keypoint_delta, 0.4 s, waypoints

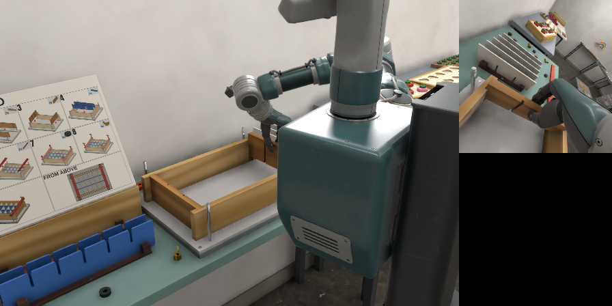R 116 574 1232, 3 100 2, 81 -4 59, 11, tips 15 33 125, 22 59 126, 5 60 126, -10 40 66, -22 39 60. Base. Camera 660, -1 43 90, 100 3 0

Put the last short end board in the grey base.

R500520500509500506491501493t501517494i499488496m500495498r500500500l501500500 B500500500
